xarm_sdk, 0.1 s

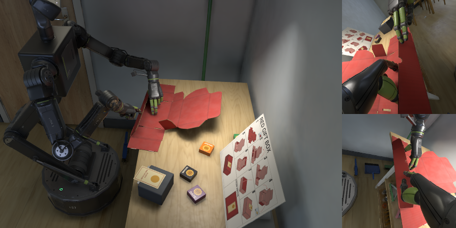R 374 -154 841, -7 -6 -100, 63 77 -9, 40, tips 26 84 88, 25 136 105, 6 141 112, -10 38 59, -22 37 55. L 497 25 796, 2 -3 -100, -22 97 -3, 96, tips 14 12 123, 23 -106 124, 6 -102 126, -10 -40 66, -22 -39 60. Base. Camera 641 -1244 1888, -2 74 -67, 100 5 2
right.set_servo_cartesian([374.0, -153.8, 841.4, -174.8, -0.6, 140.6])
right.set_gripper_position(352)
right.move_thumb(26.1, 83.7, 88.4)
right.move_index(24.7, 136.0, 105.5)
right.move_middle(5.7, 140.8, 111.5)
right.move_ring(-9.8, 37.6, 58.8)
right.move_little(-21.8, 37.1, 54.6)
left.set_servo_cartesian([497.1, 25.1, 796.1, -178.3, 0.8, -167.0])
left.set_gripper_position(850)
left.move_thumb(14.0, 11.7, 123.1)
left.move_index(23.3, -106.0, 124.1)
left.move_middle(6.4, -102.3, 126.0)
left.move_ring(-9.7, -40.3, 66.3)
left.move_little(-21.5, -38.7, 60.2)
base.move(0.0, 0.0, 0.0)

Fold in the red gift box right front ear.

right.set_servo_cartesian([378.8, -159.6, 838.0, -172.8, -0.8, 140.2])
right.set_gripper_position(331)
right.move_thumb(26.1, 83.7, 89.4)
right.move_index(24.8, 137.2, 104.1)
right.move_middle(-4.2, 135.3, 116.7)
right.move_ring(-10.0, 38.0, 59.4)
right.move_little(-21.4, 37.1, 54.5)
left.set_servo_cartesian([493.5, 26.8, 783.0, -181.1, -0.3, -167.3])
left.move_thumb(15.4, 11.4, 123.0)
left.move_middle(6.8, -106.7, 127.0)
left.move_ring(-9.7, -40.4, 66.2)
left.move_little(-21.4, -38.8, 60.8)
base.move(0.2, -0.1, 0.0)
